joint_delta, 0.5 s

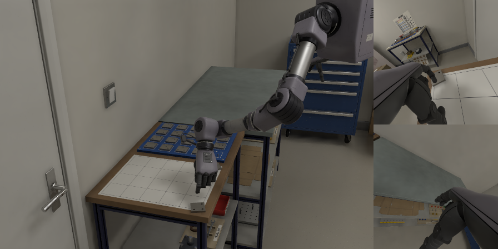R joints -41 69 129 16 -45 58, 363 -402 196, 0 0 -100, 100 0 0, 96, tips 15 -12 123, 26 105 124, 5 106 125, -16 106 122, -40 102 103. L joints -25 46 88 20 -89 153, 187 651 41, 11 11 -99, 82 -58 3, 37, tips 15 -10 115, 24 -82 116, 5 -43 74, -11 -40 66, -27 -38 60. Torso joints 653. Base. Camera -676 1475 809, 68 -61 -40, -68 -74 -2

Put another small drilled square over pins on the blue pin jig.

R500500500499499500500 L456543412567601505501t500500500i500501500m500499500r500500499l500500499 B500500500
